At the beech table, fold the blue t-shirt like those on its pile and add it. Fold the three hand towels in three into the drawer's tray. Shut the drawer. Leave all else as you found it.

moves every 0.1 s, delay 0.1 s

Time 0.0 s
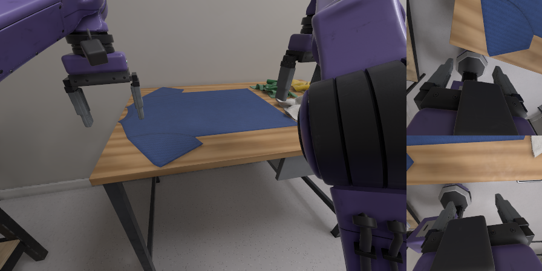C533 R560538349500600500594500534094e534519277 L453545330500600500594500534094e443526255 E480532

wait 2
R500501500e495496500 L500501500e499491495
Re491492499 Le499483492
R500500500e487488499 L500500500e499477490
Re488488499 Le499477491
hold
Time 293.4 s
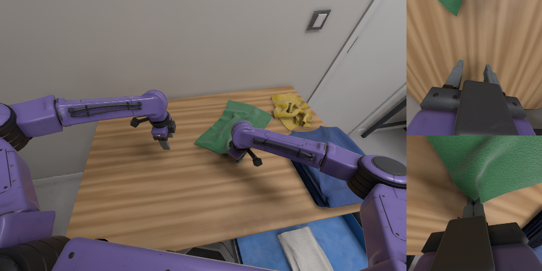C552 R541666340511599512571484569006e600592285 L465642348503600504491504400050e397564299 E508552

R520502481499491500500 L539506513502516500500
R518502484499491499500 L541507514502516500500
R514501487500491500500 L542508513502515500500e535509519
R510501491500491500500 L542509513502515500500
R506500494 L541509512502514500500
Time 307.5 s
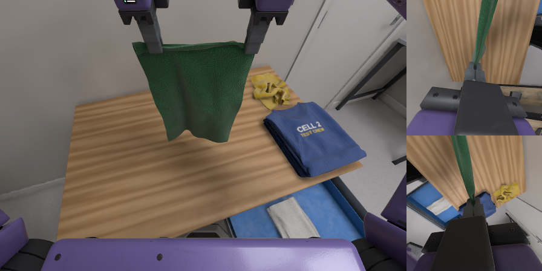C556 R527551337500598521501479598006e592534287 L476550337501598521499521402005e412522277 E500556

L502500500 B500500467
B499500458
R502499499 B499500451
R502499499 B499500443
L501499499 B499500436
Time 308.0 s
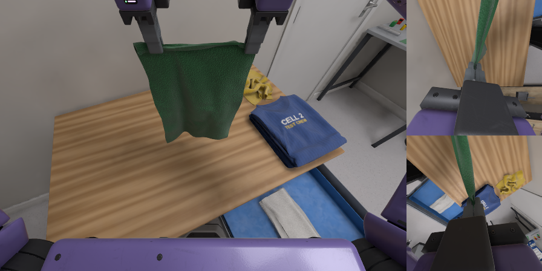C556 R527551337500598521501479598006e592534286 L476551337501598521499521402005e412522277 E500556

B499500430
B499500425
B498500421
L501500500 B498500417
R501500499500501500500 B498500413
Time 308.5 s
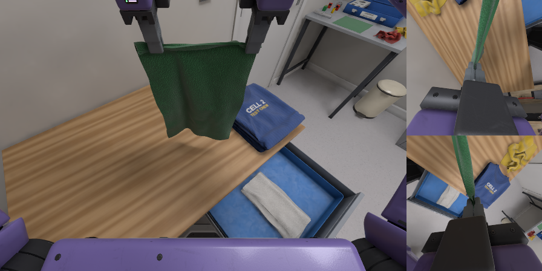C556 R528551337500598521500479598006e594534284 L476550337501598521500521402005e414522280 E500556

B498500411
B498500411
B498500410
R500499499 B498500411
B498500412
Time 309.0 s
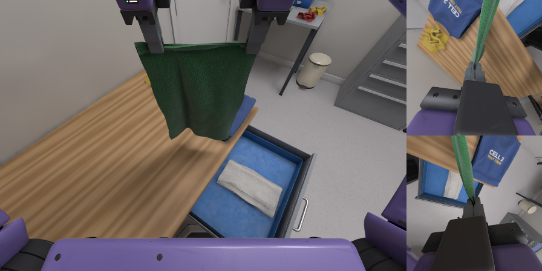C556 R528551337500598521501479598006e592534286 L476551337501598521500521402005e412522277 E500556

B498500415
B498500419
B498499424
B499499429
B499499435
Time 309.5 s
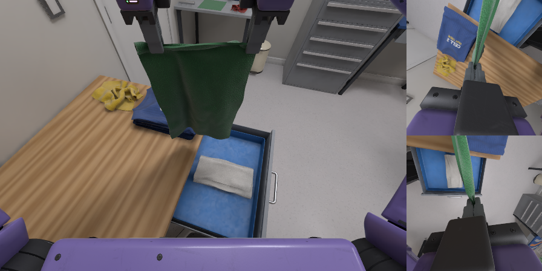C556 R528551337500598521501479598006e592533286 L476551337501598521500521402005e412522277 E500556

R499500500 B499499442
B498499450
L498499499 B499499458
B499499466
B499499474
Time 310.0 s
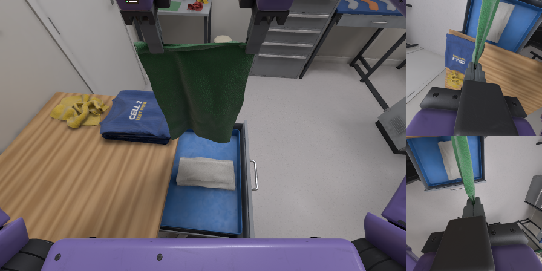C556 R528551337500598521501479598006e592533286 L476550337500598521500521402005e412522277 E500556

R499500500 B499499484
R498500500 L498500499 B499499492
L498500499
hold
hold
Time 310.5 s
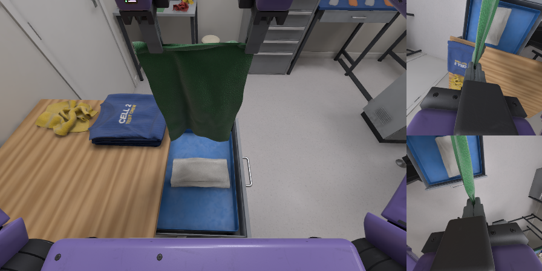C556 R527551337500598521501479598006e592533286 L476550337501598521500521402005e412522277 E500556

hold
hold
L501500500500500500500 B500500500
hold
hold
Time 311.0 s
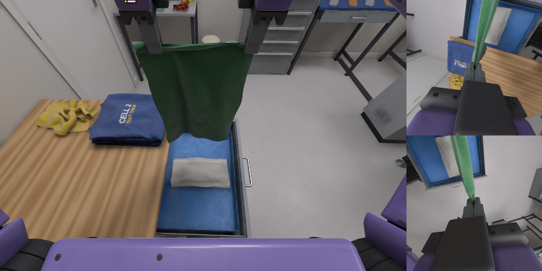C556 R527551337500598521501479598006e592533286 L476550337501598521500521402005e412522277 E500556

hold
hold
hold
hold
hold
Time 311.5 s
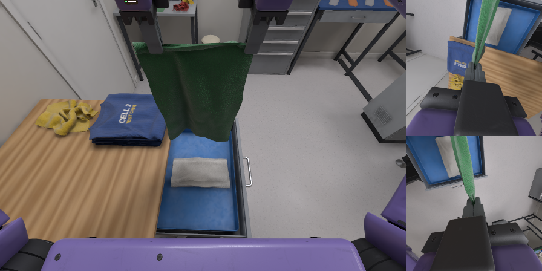C556 R527551337500598521501479598006e592533287 L476551337501598521500521402005e412522277 E500556

hold
hold
hold
hold
hold
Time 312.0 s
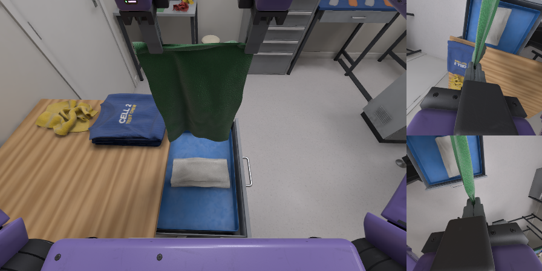C556 R527551337500598521501479598006e592533287 L476551337501598521500521402005e412522277 E500556

hold
hold
hold
hold
hold
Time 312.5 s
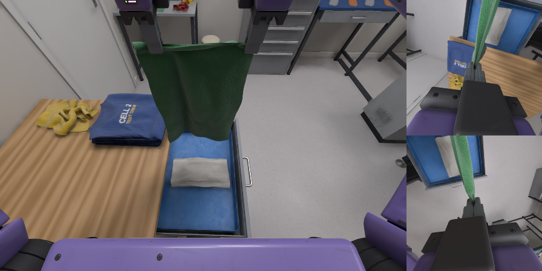C556 R527551337500598521501479598006e592533287 L476551337501598521500521402005e412522277 E500556

hold
hold
hold
hold
hold
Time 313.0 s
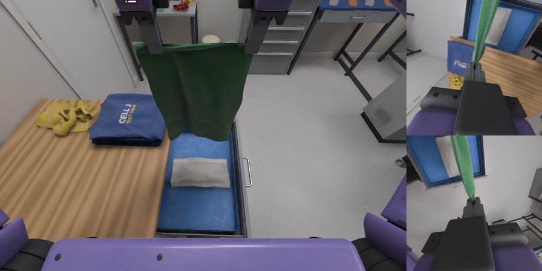C556 R527551337500598521501479598006e592533287 L476551337501598521500521402005e412522277 E500556

hold
R501500503 L500500503
R501501506 L500500506500501501500
R502501511 L501501511500501502500
R503502514 L501502514500501503500
R503503516 L502504517500501503500
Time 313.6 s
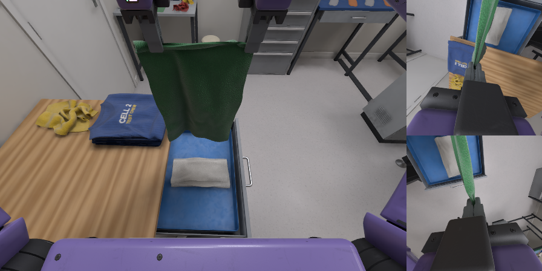C556 R528551338500598521501479598006e592534287 L476551339500598521500521402005e413522278 E500556

R504504518 L502504519500501503500
R504505520 L502505521500501504500
R504506522500501500500 L501506523501500504500
R505508524 L502509524501501505500
R505510524e494513511 L502510525501501505500
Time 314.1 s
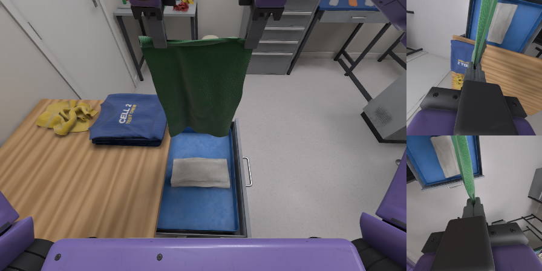C556 R529552346500598520501480598006e589536290 L477552346496598520498520402005e419523282 E500556

R505512524501501500500 L502512525500501505500
R504512523 L501512524501501505500e517510515
R504513522 L501513522501501505500e516511515
R503514520 L500514520501501506500
R503514518 L500515518500501506500
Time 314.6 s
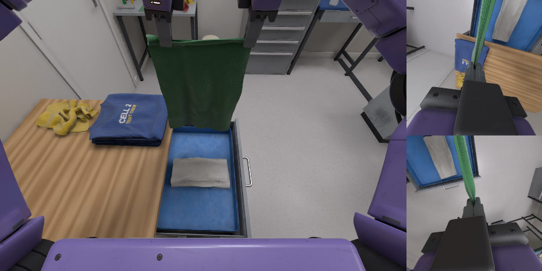C556 R531557355500598520502480598006e586540294 L478557356490597521496521402005e426526287 E500556

R503515516500501500500 L500515517500501505500
R503515514 L500516515500501504500
R502516512 L500517514
R501518511 L499519512500500502500
R501520511 L498520512
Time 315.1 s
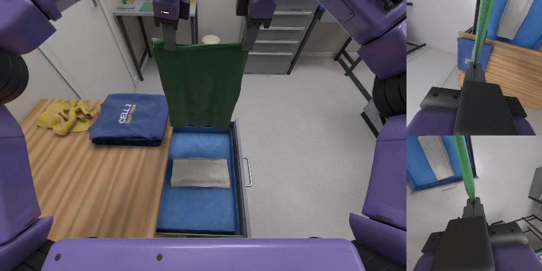C556 R531563362500598520503480598006e585544296 L479563363484597521494520402005e431530292 E500556

R501522511 L498522511
R501524511499500500500e500516507 L499524511
R501525510e500517507 L499526511499500500500
R501527509e501518507 L499528510
R501529508e502517506 L499530509
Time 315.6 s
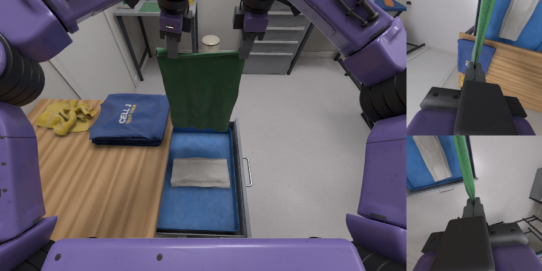C556 R531572366500598519503481598006e585550299 L479572367484597520494520402005e432534295 E500556

R501530508499501500500e503517504 L499531508
R501530506e503517504 L499531506499500501500
R501530505 L499530505
R501528504 L499528504e497514507
R501527503 L499526504
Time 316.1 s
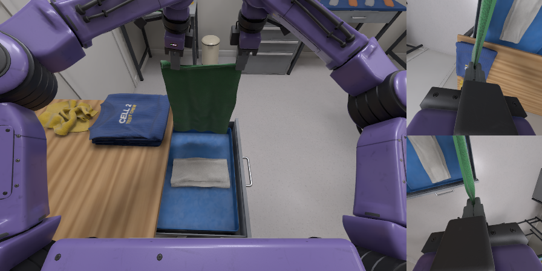C556 R531583369500598518503482598006e586557301 L479583370484597519495518402005e432539298 E500556

R501523502 L499524502
R501521501499500500500 L498521501
R501517500 L498518500
R501515500 L498515500
R501509500
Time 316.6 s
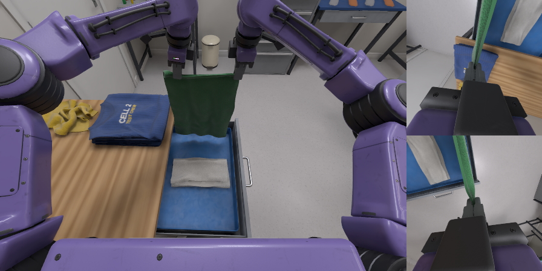C556 R532593370500598517503483598006e587561302 L479593371483597519495518402005e431543300 E500556

L499505500
hold
hold
hold
hold
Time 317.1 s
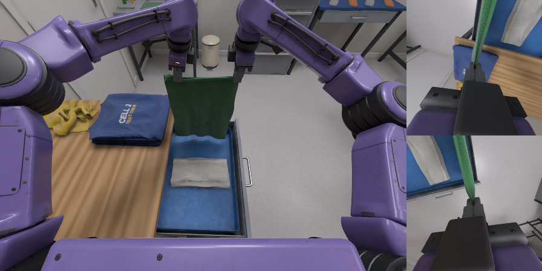C556 R531596370500599517503483598006e587563302 L479596372483597519495518402005e430543300 E500556

hold
hold
hold
hold
hold
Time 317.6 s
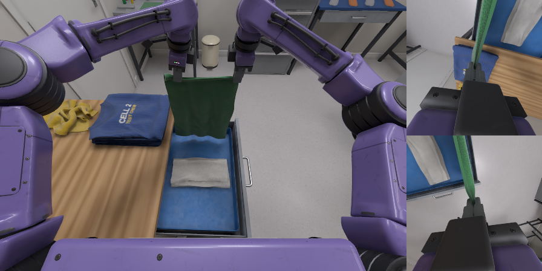C556 R531596370500599517503483598006e587563302 L479596372483597519495518402005e430543300 E500556

hold
hold
hold
R501502501 L499501500
R501504503 L499503501
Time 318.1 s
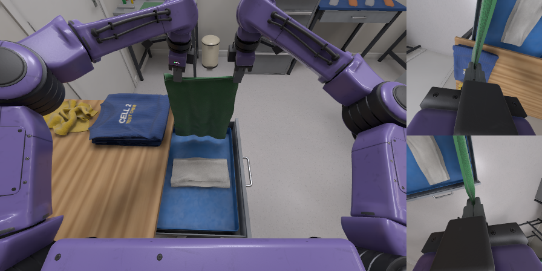C556 R531596370500599517503483598006e587563302 L479596372483597519495518402005e430543300 E500556

R501506505 L499504502
R501507506 L499506502
R501509507e497508502 L499507502
R501510507e497509502 L499508502
R501511507e497510502 L499509502
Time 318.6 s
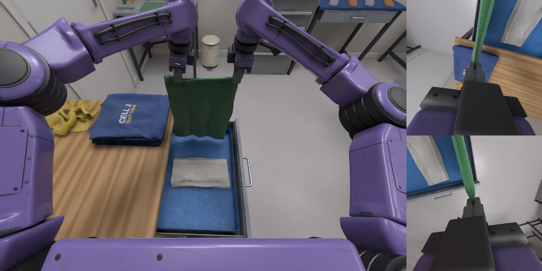C556 R532598372500599517503483599006e586564302 L479597372484597519495518402005e431544301 E500556

R502513506 L499510502
R502514506 L499512502
R501515504 L499513501
R501515502 L499514500
R501515501 L499515500
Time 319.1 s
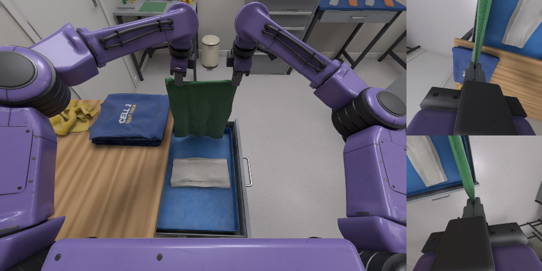C556 R532604374500599517503483599006e585567303 L479602373484597519495518402005e431546301 E500556

R501514499 L499515499
R501514497 L499514497499500500500e496507503
R501512492 L499512493e492505501
R501511486 L499510488
R501510480e515507495 L498510483
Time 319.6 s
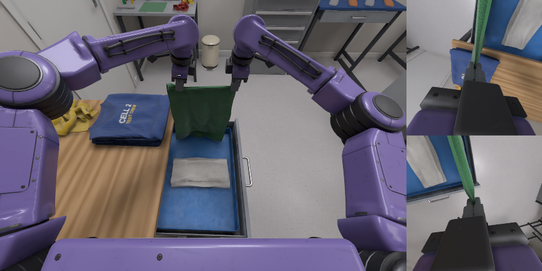C556 R532610374500599517503483598006e587570303 L479608373484597518495517402005e430549302 E500556

R501510477 L498510481
R500511477 L498511481
R500513480 L498514482
R500516482 L499516483
R501518483 L499518484
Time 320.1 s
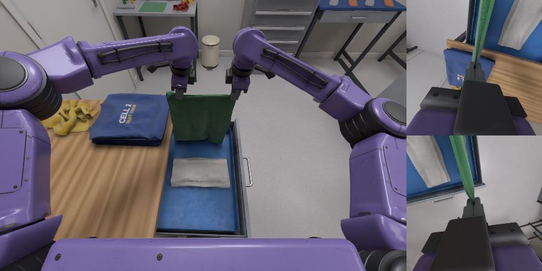C556 R532613367500598518503482598006e593572301 L479611367484597518495518402005e425548301 E500556

R501520483 L499520485
R501521483e510512495 L498521485e495502500
R500522483 L499522485e493506501
R500522484 L498522485e492507501
R500522484 L498522485e492508501
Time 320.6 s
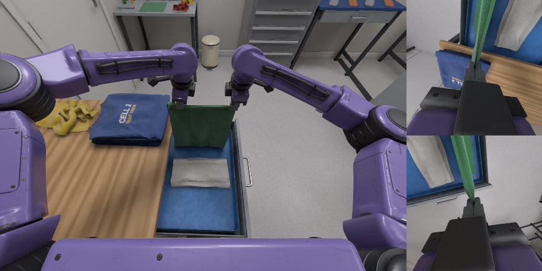C556 R531622359500598517503483598006e597576298 L479620360483597518495517402005e422548301 E500556

R500521484 L498522485e493506500
R501521484 L499521485e494506500
R501520485 L499520485
R501519486 L499519486
R500518486 L499518488
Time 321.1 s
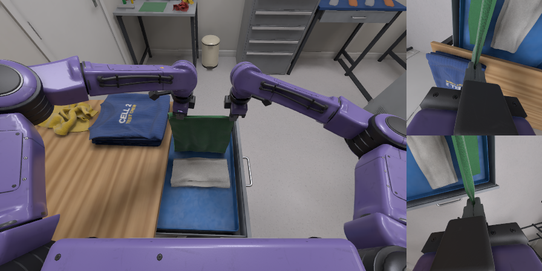C556 R531630353500598517503483598006e600580296 L478628354484597518495517402005e420551301 E500556

R500516488 L498516489
R500515489 L498515490
R500513490 L498513490
R501512491 L499512492
R501510493 L500510493
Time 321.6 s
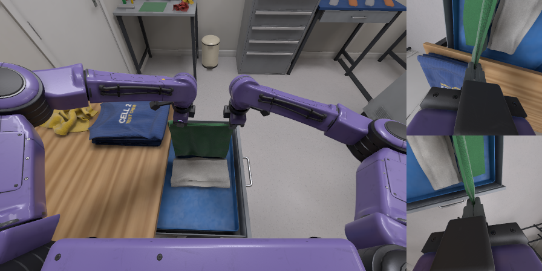C556 R531636349500598517503483598006e602582295 L478634351484597518495517402005e419552301 E500556

R501508494 L499508494
L499505496
hold
hold
hold
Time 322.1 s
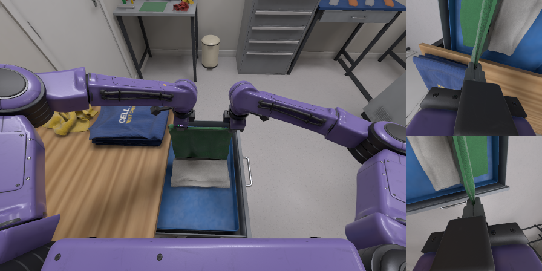C556 R531640347500598517503483598006e603583294 L478638348484597518495517402005e419553301 E500556

hold
hold
hold
hold
hold
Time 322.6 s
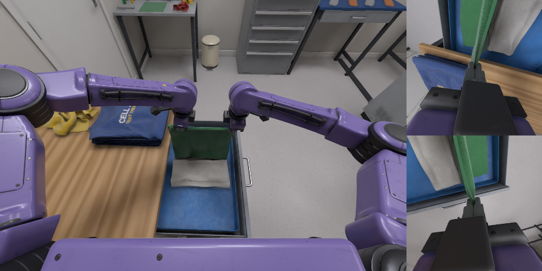C556 R531640347500599517503483598006e603583294 L478638348484597518495517402005e419553301 E500556

hold
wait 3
R501500501 L499500500
R501500502 L499500502500501501500
R501500503 L499500503
R501500505 L499500505
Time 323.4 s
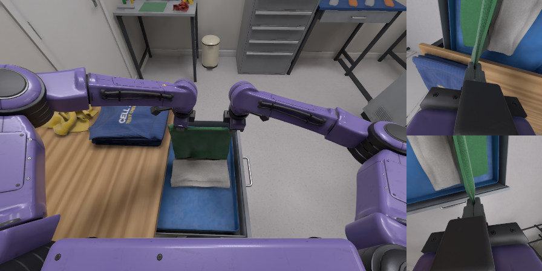C556 R531640347500599517503483598006e603583294 L478638348484597518495517402005e419553301 E500556

R501500506e497505501 L499500506500500502500
R501500507e497504501 L499500507e504504503
R501500508 L499501508500500502500
R501501510 L500502509500500502500
R501501511 L499502511
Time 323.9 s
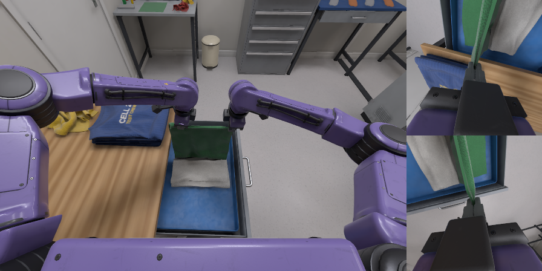C556 R531641349500599517503483599006e602585295 L478638351482597518494517402005e420554302 E500556

R501502512 L500502512500500502500
R501504513 L499504513
R501507514501500500500 L499507513
R501510515 L499511514501501501500
R501514515 L499514514
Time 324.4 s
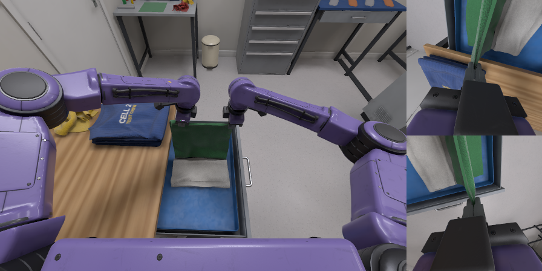C556 R531642354500599517503483598006e599585296 L478640356480596518494517402005e423556304 E500556

R501516515501500500500e492510503 L499517515
R501518515e492512502 L499519515501500500500
R501518516 L500519516
R501518516502501499500 L500519516501500500500
R501517517 L499517517e508518504
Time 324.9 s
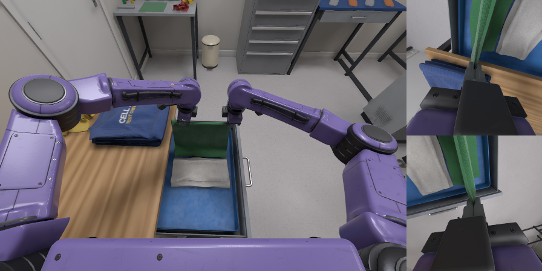C556 R531648360500598518503482598006e596589297 L479646362480596519494518402005e427561305 E500556

R501516517 L499517517501501500500
R501516517501500500500 L499516517
R501516517 L499516517
R501516517 L500516518
R502515518 L499515518
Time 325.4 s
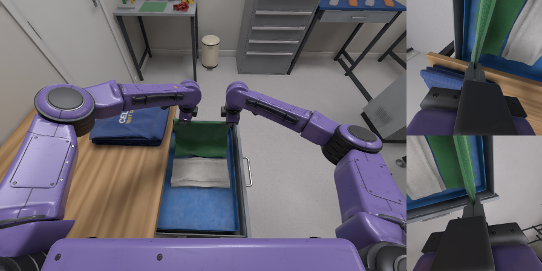C556 R531654366501598519503481598006e592591299 L479652368480596519494519402005e431568307 E500556

R501515518 L499516518501500501500
R501515519e485509502 L499516518
R501515518501500500500 L499516518
R501514517 L499515518501501500500
R502513516 L500513517
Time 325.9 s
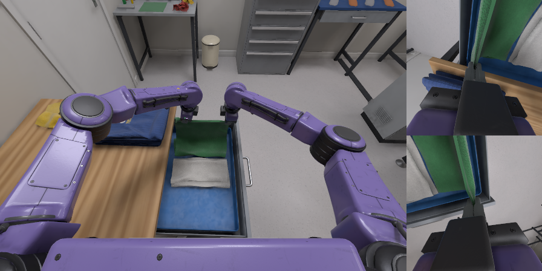C556 R532661373500598519503481598006e585594300 L479659375480596520494519402005e437575308 E500556

R501512514501501500500 L499512515
R502510513 L499510513
R501509512 L499509511501500500500
R501507510501500500500 L499507509
R501506508 L499506508
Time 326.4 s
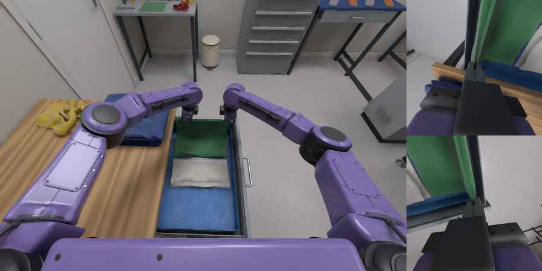C556 R532666380500598520503480598006e580596302 L479664381481596520493519402005e443581307 E500556

hold
R501502503 L499502503
L499500501501500501500
hold
hold
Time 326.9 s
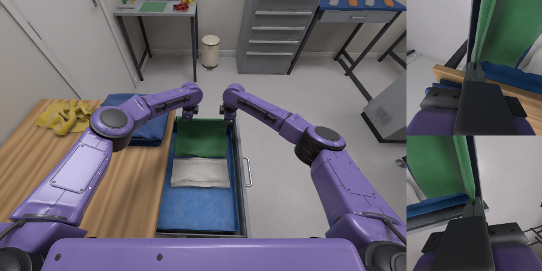C556 R532668382500598521502479598006e577597302 L479666383481596521493520402005e446583307 E500556

R501499500
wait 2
R501501500 L499500501
R501502500 L499501501
R501504500 L499502501
R501505500 L499503500
